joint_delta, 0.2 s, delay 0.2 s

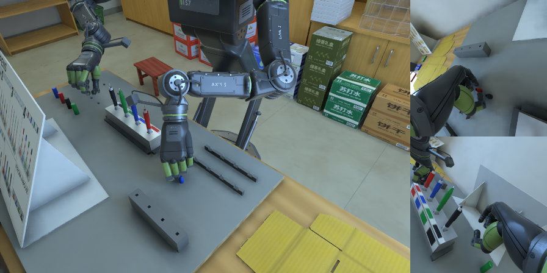R joints 63 55 -84 117 6 -36 71, 530 -112 924, 45 25 -85, 75 41 52, 10, tips 18 29 106, 18 65 108, 6 43 74, -10 40 66, -22 39 59. L joints 45 28 -46 88 14 -91 69, 579 229 832, -1 0 -100, -83 -56 0, 8, tips 18 -31 106, 18 -64 108, 6 -43 74, -10 -40 66, -21 -39 60. Torso joints 411. Base. Camera 917 565 1361, -62 -42 -66, -54 84 -3

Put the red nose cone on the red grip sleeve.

Rt501499500i501501500m500500500r500500500l500500500 L499500500500498502501493t500497500i501508500m500500500l500500500 B500500500
